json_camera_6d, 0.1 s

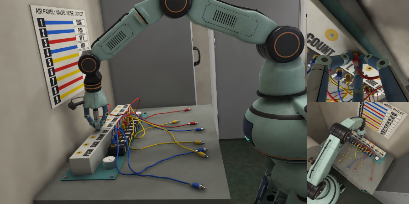R -211 92 1052, 3 91 41, -22 -39 89, 5, tips 0 -18 144, 5 5 144, -5 4 144. Base. Camera 1271, -11 -96 -26
{"arm": {"position": [-0.211, 0.092, 1.052], "rotation": [-0.976, 0.114, -0.187, -0.218, -0.393, 0.893], "gripper": 0.005, "thumb": [0.000, -0.018, 0.144], "index": [0.005, 0.005, 0.144], "middle": [-0.005, 0.004, 0.144]}, "base": [0.000, 0.000, 0.000]}

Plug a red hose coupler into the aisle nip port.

{"arm": {"position": [-0.212, 0.095, 1.053], "rotation": [-0.975, 0.120, -0.186, -0.219, -0.396, 0.892], "gripper": 0.001, "thumb": [0.000, -0.012, 0.142], "index": [-0.001, -0.001, 0.139], "middle": [0.002, -0.001, 0.139]}, "base": [0.000, 0.000, 0.000]}
